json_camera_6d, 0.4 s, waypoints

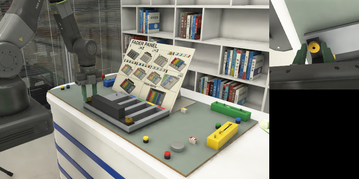R -201 37 1076, 1 94 34, 84 -19 51, 34. Base. Camera 465, -1 -94 -34
{"arm": {"position": [-0.201, 0.037, 1.076], "rotation": [-0.545, -0.281, 0.790, 0.838, -0.190, 0.511], "gripper": 0.034}, "base": [0.000, 0.000, 0.000]}

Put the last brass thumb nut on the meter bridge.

{"arm": {"position": [-0.200, 0.036, 1.076], "rotation": [-0.997, -0.020, 0.081, 0.083, -0.337, 0.938], "gripper": 0.034}, "base": [0.000, 0.000, 0.000]}
